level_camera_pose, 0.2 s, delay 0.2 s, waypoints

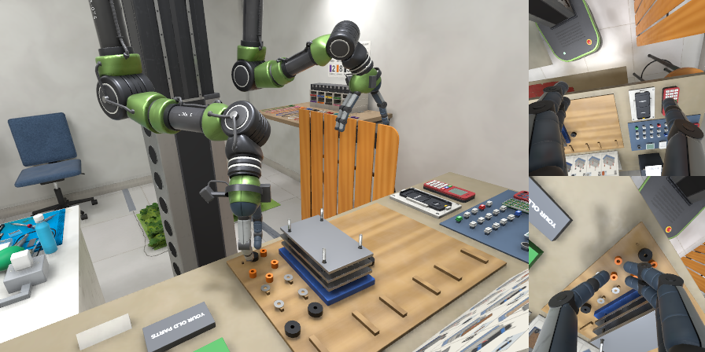R -51 350 506, -1 100 0, 10 0 99, 20, tips 0 -19 145, 12 18 147, -12 18 147. L 273 208 890, 0 100 0, 97 0 26, 126, tips 0 75 145, 12 -74 147, -12 -74 147. Base. Camera 429, -2 37 93, 100 7 0
R487587376499600500510500599020t500500500i500500500m500500500 L568552472500600500597500526126t500500500i500500500m500500500 B500500500

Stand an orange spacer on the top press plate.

R487588376501600500509500600019t500500501 L568552472500600500596500527126
